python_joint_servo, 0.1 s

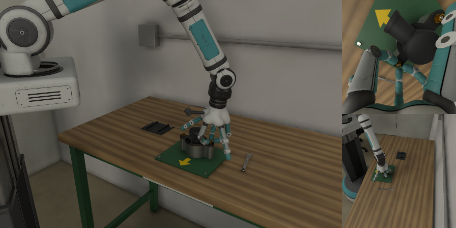R joints 3 56 93 10 36 -32, 598 -5 69, -8 11 -99, 94 35 -4, 19, tips 0 -18 133, 113 -37 129, 10 14 133, -11 15 133, -113 -36 129. Torso joints 866. Base. Camera 159 -820 546, 31 88 -37, 94 -34 -1
arm.servo_j([0.060, 0.984, 1.620, 0.178, 0.629, -0.562])
arm.gripper.move(0.019)
arm.move_thumb(0.000, -0.018, 0.133)
arm.move_index(0.113, -0.037, 0.129)
arm.move_middle(0.010, 0.014, 0.133)
arm.move_ring(-0.011, 0.015, 0.133)
arm.move_little(-0.113, -0.036, 0.129)
torso.move(0.866)
base.move(0.000, 0.000, 0.000)

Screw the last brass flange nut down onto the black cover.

arm.servo_j([0.058, 0.939, 1.649, 0.164, 0.623, -0.496])
arm.gripper.move(0.030)
arm.move_thumb(0.000, -0.022, 0.133)
arm.move_index(0.113, -0.037, 0.130)
arm.move_middle(0.014, 0.019, 0.133)
arm.move_ring(-0.014, 0.019, 0.133)
